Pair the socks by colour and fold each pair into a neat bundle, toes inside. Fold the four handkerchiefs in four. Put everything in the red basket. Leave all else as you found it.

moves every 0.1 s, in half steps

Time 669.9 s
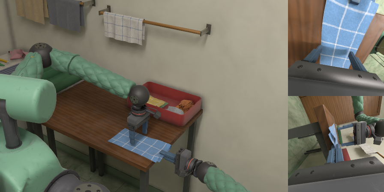C529 R517728527417500555499400500002e593689380 L493724547500600500445500417086e378646595

L497508500
L497508500
L499508498
L499508498
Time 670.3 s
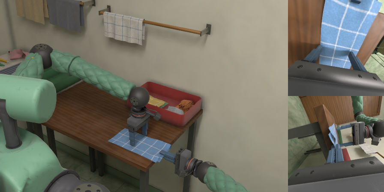C529 R517728527417500555499400500002e593689380 L493726547500600500445500417086e379647595

L497508500
L497510500
L497508500
L497506500
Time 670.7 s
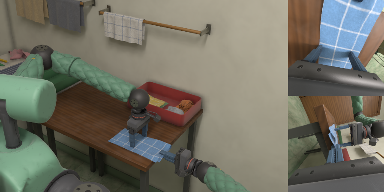C529 R517728527417500555499400500002e593689380 L493728547500600500445500417086e379648596

L497498500
hold
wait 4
R499492498 L497482500500500500493
R500488497499500498500 L496464501
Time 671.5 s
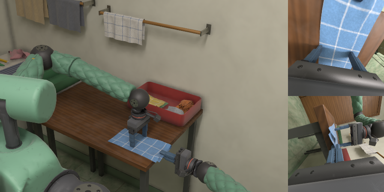C529 R517728527417500555499400500002e593689380 L493728547499600500445500417086e379648596

R500480497498500497500 L492446503
R500474497495500494500 L487440507502500499493
R497470500493500487500 L481442514505500496500e476474498
R496470501491500484500 L471450518506500495493e464476499
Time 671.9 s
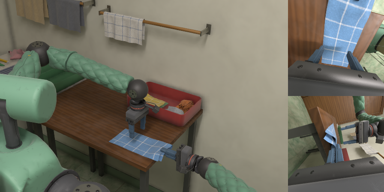C529 R518724526417506555495400503002e593685379 L491717549500600501445501417073e375643595

R494468502489500481500 L462454525506500495500e451480501
R492466503486500481500 L455458533506500495493
R491464504488500479500 L447460539508500494500
R491464504489500481500 L440464541508500494493
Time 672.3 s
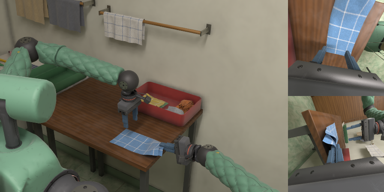C529 R516718527419522554482402512002e594675379 L482708555504600506445508417059e362639595

R491462504489500481500 L436466544508500494500e424496498
R488460504486500481500 L436468544508500497493e428496496
R486460505486500481500 L437466546508500497500e426498494
R487462507486500481500 L440468543508500494495e425502492
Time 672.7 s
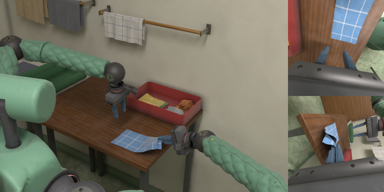C529 R515710528423537552469407520002e593662382 L470702564508599512445514418045e345637594

R487462507486498478500 L441466545513500491500
R485462506485498476500 L446466544517500490500
R481460508485498476500e484408546 L448466545521500488500
R481460511484498475500 L448466547524500485500
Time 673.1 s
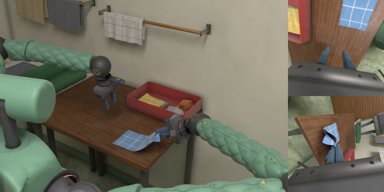C529 R512703530429553546455415529002e591646388 L459695574515596523447527420040e328638591

R478458514483498473500 L446466551524500482500
R475460513484500475500e474416556 L448468550524500482500e422516480
R475460513484500475500e475432555 L450468551525498484500e426514479
R475460513484498475500 L453466551525500484500
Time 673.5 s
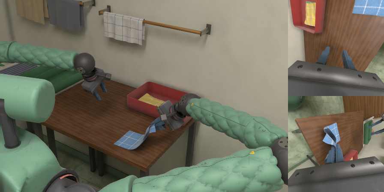C529 R508695533440570539440429538002e585627397 L448689585526588539451547426040e310640586

R476458515484498475500 L453468551524500485500
R475458516484498475500 L453470551524500485500
R475460513484498475500e459430562 L456472549525500484500
R477464512484498475500e467452561 L461474545524500482500
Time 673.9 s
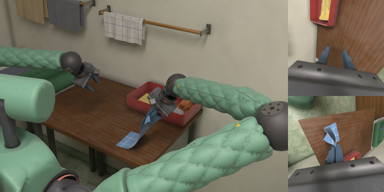C529 R502687536454584529428446544002e577610407 L439683595535577553457564436040e294647580

R479464512488490477500e473466559 L467476546524500482500
R481464511493482480500e473468554 L471478546525500484500
R479464512496478481500 L471480548525500484500
R478464511497476482500 L471478548527500483500
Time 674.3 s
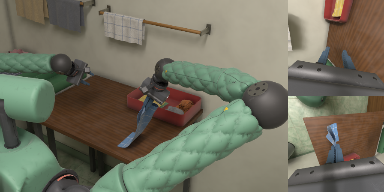C529 R498680539465592519417461539002e570601417 L432679606544562566466579449040e283654575

R477464512495476484500 L472478550527500483500
R481462514495476484500 L476478552527500483500
R481464514496476481500 L478480555524500482500e468524479
R482464516496476481500 L480480554524500482500
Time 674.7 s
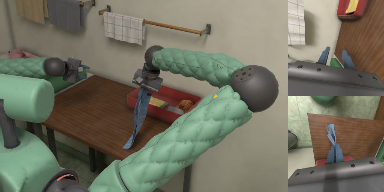C529 R494673543475596511407473525002e564595425 L427676617550543575476590464040e274661569

R482466513497476482500 L480478551527500483500
R483466515497476482500 L481480548527500483500
R487470512497476482500 L484480546527500483500
R489472513494476482500 L488480541524500482500
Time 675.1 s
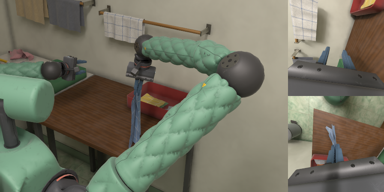C529 R490667546484599506402484511002e557590433 L423673627554525581486597479040e268666566

R493474510494476482500 L491484536524500482500
R494478509497478482500e467480539 L492484530525500484500
R496486505499486488500e477488526 L497488517517500490500
R500492500e488498518
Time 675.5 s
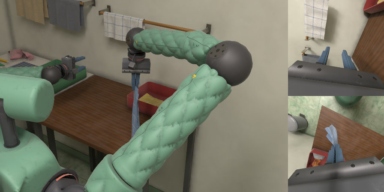C529 R489663549497600501400497494002e551586438 L421670635555504583498600497040e267669565

Re498506514
L502496496
hold
hold
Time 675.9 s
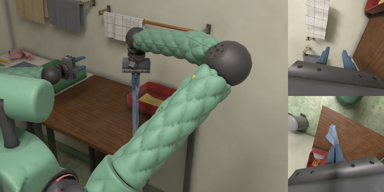C529 R489663548497600501400497494002e551586438 L421670635555503583498600497040e267670565

R500498497 L500496497
R501498494 L502496496
hold
hold
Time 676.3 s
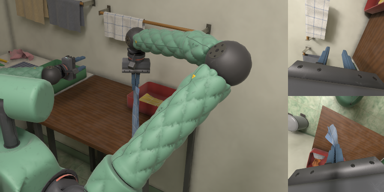C529 R489663548497600501400497494002e551586438 L421670635555503583498600497040e267669565

hold
hold
hold
hold
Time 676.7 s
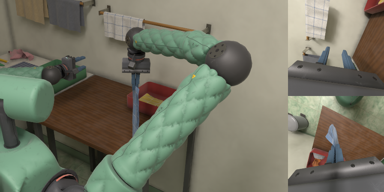C529 R489663548497600501400497494002e551586438 L421670635555503583498600497040e267670565

R501492502499490496500 L501492504506500495500
R501486504500478493500 L501488512513500491500
R499484506498472494500 L500488517513500491500
R499486506498470497500 L500488517513500493500
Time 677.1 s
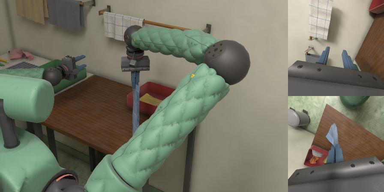C529 R489661549500600500402500482002e550586440 L421669637555496583503600503040e268671565

R500486507500470500500e502512523 L502490516509500496500
R500486507500470500500 L502490513506500495500
R499484506500470500500 L502488513506500495500
R499486506500470500500 L502490513506500495500
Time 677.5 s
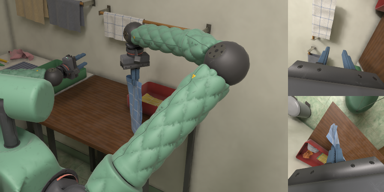C529 R489659551501600500407501464002e551588442 L422667640555490583506600508040e269671566

R501486509500470500500 L502492516506500495500
R501486509501470502500 L502492513506500495500
R501486509500470500500 L502490513509500496500
R503488508500470500500 L502490513509498496500
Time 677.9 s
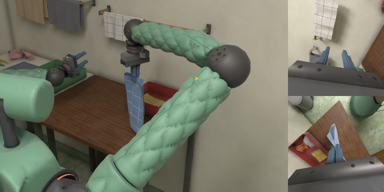C529 R489656554501600500418500442002e553591445 L422666644555483582509599514040e270672567

R501488509500470500500e500514524 L501490512506498495500
R504488509500470500500e499514523 L503490510506500495500
R504488509500470500500e500516524 L503490510506500495500e514498512
R504490509500470500500 L503492510506500495500e517498513
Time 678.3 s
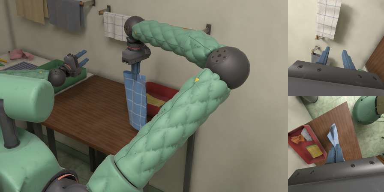C529 R489654556501600500433500426002e554593447 L422665648554478581512597519040e271672569

R505490511500470500500 L504490509506500495500
R505490511500470500500 L504492509506500495500
R504488512500470500500 L503490510508500497500
R504490512500470500500 L501492509508500497500
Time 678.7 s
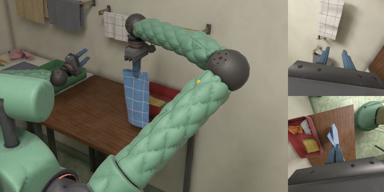C529 R490653559501600500450500413002e555596450 L423664650553472580515596523040e273672570

R505490511500470500500 L500492507506500495500
R507490510501470502500 L502494506508500494500
R507492510500470500500e500516524 L504492505508500494500
R508492511500470500500e499516526 L505492506506500495500
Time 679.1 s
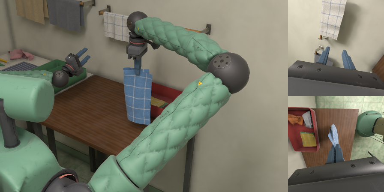C529 R491651562501600500470500405002e556599453 L423664652552466579519594528040e274673571

R507490513500470500500e497516527 L502490506506500495500
R508492514500470500500 L501492504508500497500
R508494514500470500500 L502492503506500495500
R509494513500470500500 L502492503506500495500
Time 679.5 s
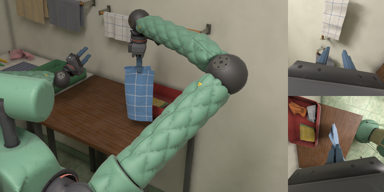C529 R493650566501600499491500400002e556602456 L424663654551461577521592532040e276674572

R511494512502470499500 L502492503506500495500
R509494513502470499500 L501494502508500497500
R509494513500470500500 L500494500509500496500
R511494515500470500500e497518527 L500494500508500494500
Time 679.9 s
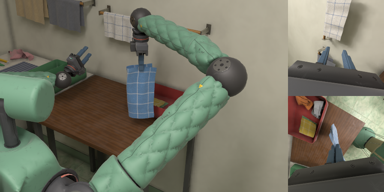C529 R495649569501600500513500401002e557605459 L424662655550456575524590537040e277675573

R512496513500470500500e496516525 L502494499506500495500
R512496513500470500500e496518525 L500492497506500495500
R510496510500476500500 L500494497505500496500
R507496507500482500500 L500494497503500498500
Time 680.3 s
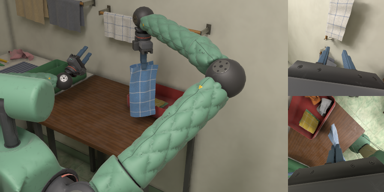C529 R497649572501600500533499406002e557607461 L424662655548451573527587541040e278675574

hold
hold
hold
hold
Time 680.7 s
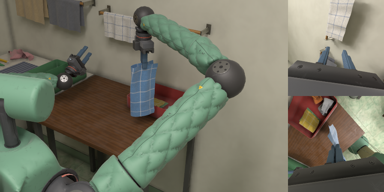C529 R497649573501600500537499407002e557608462 L424661655548450572528587541040e278675574

R500498497
hold
hold
hold
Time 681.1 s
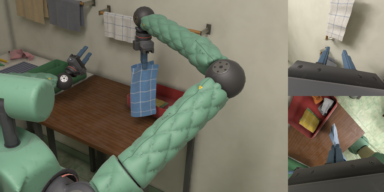C529 R497649573501600500537499407002e557608462 L424661655548450572528587541040e278675574

hold
hold
hold
R502496496 L502496496
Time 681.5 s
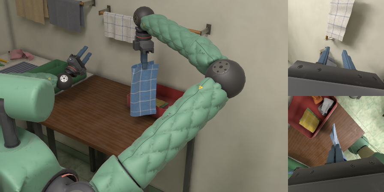C529 R497649573501600500537499407002e557608462 L424661655548450572528587541040e278675574

hold
hold
R499496496
hold
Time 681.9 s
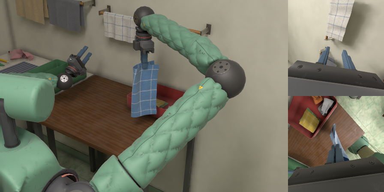C529 R498649573501600500537499407002e557608462 L424661655548451572528587541040e279675574

hold
hold
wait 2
R502496499500498500500
R505494506500492500500
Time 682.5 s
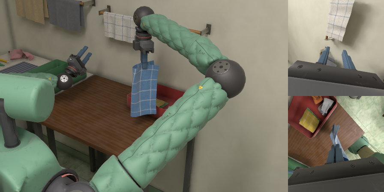C529 R498649573501600500537499407002e557608462 L424661655548451573528587541040e279675574

R510494517500486500500
R517492530500478500500
R521490539500470500500 L500496497
R524490544500466500500
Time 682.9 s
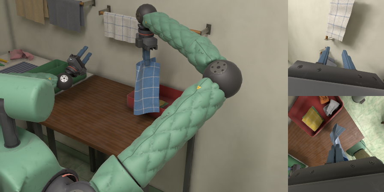C529 R500648579501600499551499414002e555611467 L424661655548451573528587541040e279675574

R524490544500466500500e480520544
R524492544501466502500e478518545
R526494546502468499500
R525496548502474499500
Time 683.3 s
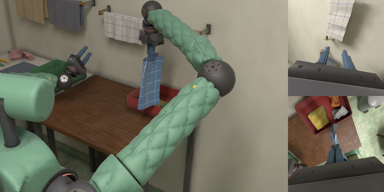C529 R506647589500600500570499428002e552613473 L424661655548450573528587541040e279675574

R525496551502480499500
R527498552500484500500
R527500552500486500500
R527500552502488499500
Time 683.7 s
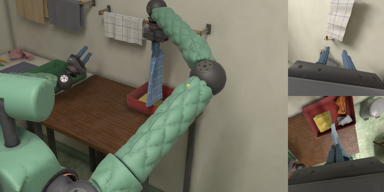C529 R511647601500600499578499438002e547617481 L424661655548451573528587541040e279675574

R525502551502488499500
R523506545500488497500
R521510539500490497500
R520524538499494496500
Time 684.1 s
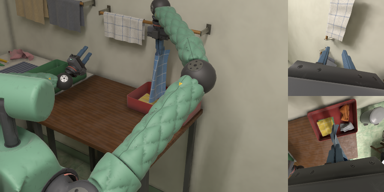C529 R516648611502600499583498445002e541620489 L424661655548451573528587541040e279675574

R518540532496498495500e461526548
R513552525494500492500
R507548517496500491500
R501540509496500491500
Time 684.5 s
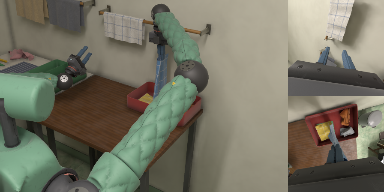C529 R519658617506600496583492445002e537623495 L424661655548451573528587541040e279675574

R500528503497500492500
R500514497
R500504497
hold
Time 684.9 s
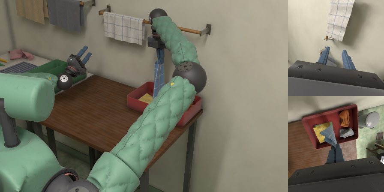C529 R518663618510599494583489445002e536625497 L424661655548450572528587541040e278675574

hold
hold
hold
hold
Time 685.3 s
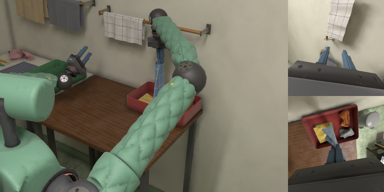C529 R518663618510599494583489445002e536625497 L424661655548451573528587541040e278675574

hold
hold
hold
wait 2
R499502498
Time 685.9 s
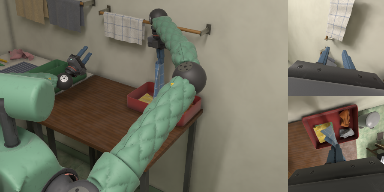C529 R518663618510599494583489445002e536625497 L424661655548451572528587541040e278675574

R495510504499500498500
R489516508498500497500
R484518512498500497500
R478518514498500497500
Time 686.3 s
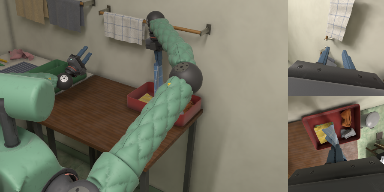C529 R516667621511599493583486446002e533626499 L424661655548451573528587541040e278675574

R477516512
R477516512500500497500
R478518511500500497500
R478520511498500497500
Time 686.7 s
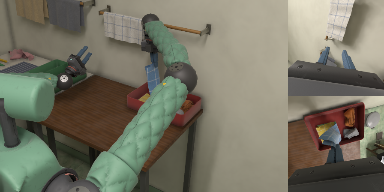C529 R511671624513599492582485446002e529628503 L424661655548450572528587541040e279675574

R478522511498500497500
R477522512498500497500
R479520512
R478520511
